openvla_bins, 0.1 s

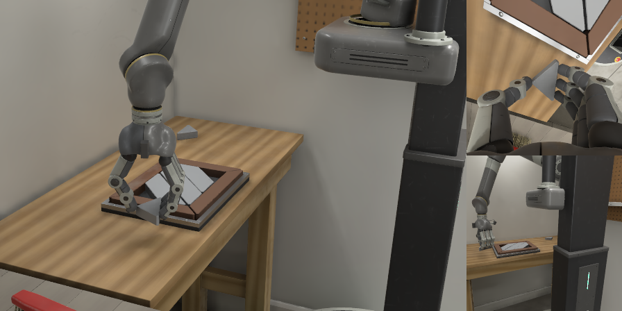R -174 96 1312, -3 94 35, 100 2 4, 45, tips 0 -36 176, 30 32 178, 0 32 178, -30 32 178. Camera 639, 3 -94 -35

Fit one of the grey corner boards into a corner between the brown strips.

134 123 141 127 160 140 51 128 128 128 128 128 128 128 128 128 128 128 128
